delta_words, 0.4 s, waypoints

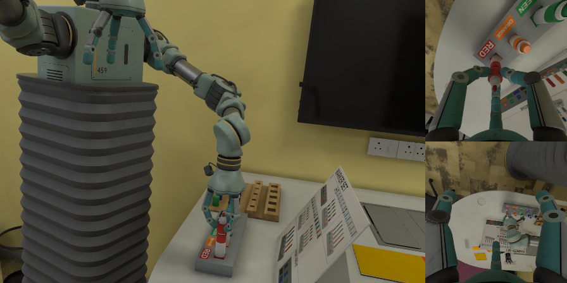R -192 18 793, 0 100 0, 52 0 85, 142, tips 0 -82 147, 71 41 147, -71 41 147. L 63 407 888, 0 100 0, 47 0 88, 21, tips 0 17 146, 16 -10 146, -17 -10 146. Base. Camera 534, 2 21 98, 100 -9 0

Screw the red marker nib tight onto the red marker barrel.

R right 0 tipaway 0 L down 1 cw 53 close 15t500489495i489507494m514508493 B500500500
